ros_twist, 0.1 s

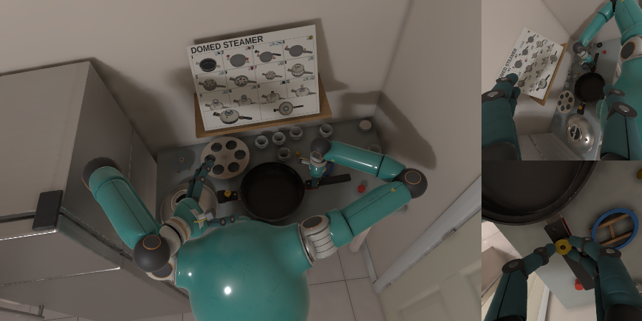R 342 -313 946, -2 0 -100, 91 -41 -2, 17, tips 0 -17 145, 12 18 147, -12 16 146. L 103 10 1434, 70 -55 -45, -67 -29 -68, 126, tips 0 75 145, 12 -74 147, -12 -74 147. Base. Camera -279 -93 2178, 53 5 -85, -11 -99 -12

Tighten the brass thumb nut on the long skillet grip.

right_twist: {linear: {x: 0.005, y: -0.003, z: 0.000}, angular: {x: -0.02, y: 0.02, z: -2.11}}
right_gripper: {position: 0.002}
right_thumb: {thumb_x: 0.000, thumb_y: 0.000, thumb_z: 0.000}
right_index: {index_x: 0.000, index_y: -0.010, index_z: -0.010}
right_middle: {middle_x: 0.000, middle_y: 0.000, middle_z: 0.000}
left_twist: {linear: {x: 0.000, y: 0.000, z: 0.000}, angular: {x: 0.00, y: 0.00, z: 0.00}}
left_gripper: {position: 0.126}
left_thumb: {thumb_x: 0.000, thumb_y: 0.000, thumb_z: 0.000}
left_index: {index_x: 0.000, index_y: 0.000, index_z: 0.000}
left_middle: {middle_x: 0.000, middle_y: 0.000, middle_z: 0.000}
cmd_vel: {linear: {x: 0.000, y: 0.000}, angular: {z: 0.00}}
